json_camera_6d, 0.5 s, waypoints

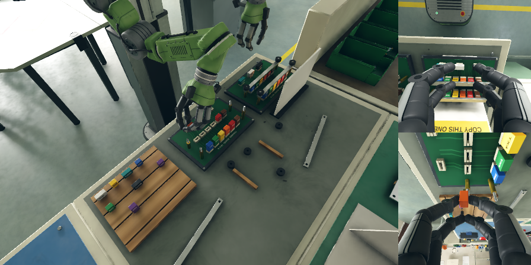R -34 -20 650, -31 81 49, 72 54 -43, 9, tips 18 -13 146, 18 12 146, -18 6 144, -18 -6 144. L 197 -343 803, 7 56 82, 69 -62 37, 32, tips 18 24 147, 18 -24 147, -18 -24 147, -18 24 147. Base. Camera 1492, -7 -57 -82
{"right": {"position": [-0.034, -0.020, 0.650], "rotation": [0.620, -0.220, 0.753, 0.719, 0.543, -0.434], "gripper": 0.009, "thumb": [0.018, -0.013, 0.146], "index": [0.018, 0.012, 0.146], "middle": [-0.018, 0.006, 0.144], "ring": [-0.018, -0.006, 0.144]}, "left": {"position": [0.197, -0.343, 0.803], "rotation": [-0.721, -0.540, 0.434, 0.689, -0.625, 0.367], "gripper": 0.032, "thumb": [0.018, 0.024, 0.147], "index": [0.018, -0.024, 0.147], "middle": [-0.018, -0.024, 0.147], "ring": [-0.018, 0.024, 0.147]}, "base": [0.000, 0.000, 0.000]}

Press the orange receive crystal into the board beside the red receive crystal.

{"right": {"position": [0.036, -0.054, 0.706], "rotation": [0.624, -0.222, 0.750, 0.717, 0.543, -0.436], "gripper": 0.000, "thumb": [0.018, -0.004, 0.142], "index": [0.018, -0.001, 0.140], "middle": [-0.018, -0.002, 0.140], "ring": [-0.018, 0.002, 0.140]}, "left": {"position": [0.196, -0.343, 0.805], "rotation": [-0.721, -0.538, 0.436, 0.689, -0.625, 0.367], "gripper": 0.031, "thumb": [0.018, 0.024, 0.146], "index": [0.018, -0.024, 0.146], "middle": [-0.018, -0.024, 0.146], "ring": [-0.018, 0.024, 0.146]}, "base": [0.000, 0.000, 0.000]}
